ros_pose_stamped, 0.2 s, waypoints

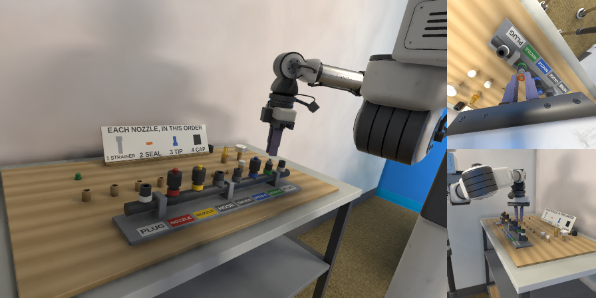R 530 -51 129, 0 -1 -100, -88 48 0, 15. Base. Camera 76 496 312, 74 -61 -28, -60 -79 14
pose: {position: {x: 0.5300, y: -0.0512, z: 0.1295}, orientation: {x: 0.512, y: -0.859, z: 0.003, w: 0.002}}
gripper: {position: 0.0148}
base: {forward: 0.0000, left: 0.0000, turn_left: 0.000}

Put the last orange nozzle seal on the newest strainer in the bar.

pose: {position: {x: 0.5290, y: -0.0510, z: 0.1165}, orientation: {x: 0.511, y: -0.860, z: 0.003, w: 0.001}}
gripper: {position: 0.0108}
base: {forward: -0.0001, left: -0.0001, turn_left: 0.000}
